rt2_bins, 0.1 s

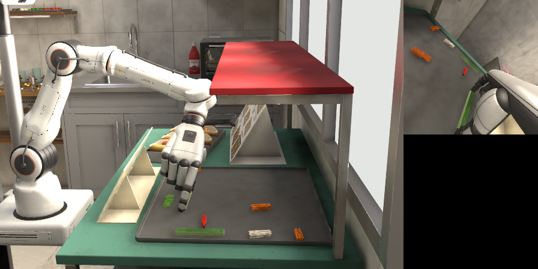R 572 -190 24, -18 1 -98, -6 -100 1, 78, tips 21 -2 177, 21 131 178, 9 62 98, -14 57 87, -30 57 79. Base. Camera 720 -1406 540, -8 96 -27, 100 8 -2

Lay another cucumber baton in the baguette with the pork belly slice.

0 128 128 131 128 128 128 138 128 128 128 128 127 128 128 128 127 128 129 127 128 128 127 128 128 128
